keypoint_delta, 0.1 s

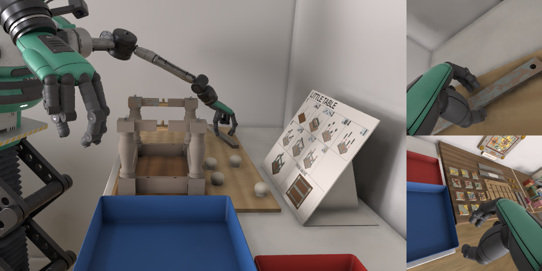R -171 153 532, 1 100 1, 83 -1 -56, 42, tips 16 19 124, 24 75 126, 7 75 126, -10 40 66, -21 39 60. L 101 420 1532, 0 100 0, -95 0 -31, 40, tips 15 -20 125, 24 -74 126, 6 -74 126, -10 -40 66, -22 -39 60. Base. Camera 459, 1 27 96, 100 -4 0

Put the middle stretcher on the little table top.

R500500500496500502504500497t500500500i500500500m500500500r500500500l500500500 L500511499505501503496501501t500500500i500500500m500500500r500500501l501500500 B500500500
